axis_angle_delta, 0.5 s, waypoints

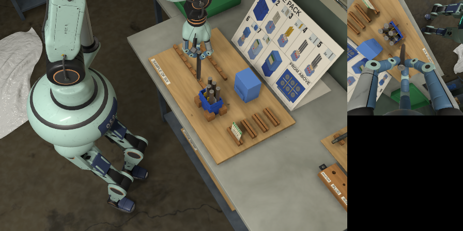R 352 204 1072, 0 -2 -100, -95 31 -1, 8, tips 0 -21 146, 6 3 145, -8 4 145. Base. Camera 619 -594 2067, -22 47 -86, 94 34 -6

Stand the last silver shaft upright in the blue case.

position: 0.8 -1.2 -0.2; rotation: 0.06 0.01 1.00 16.2; gripper: 0.0; thumb: 0.0 1.5 -0.7; index: -1.3 -1.0 -1.0; middle: 1.3 -1.3 -1.1
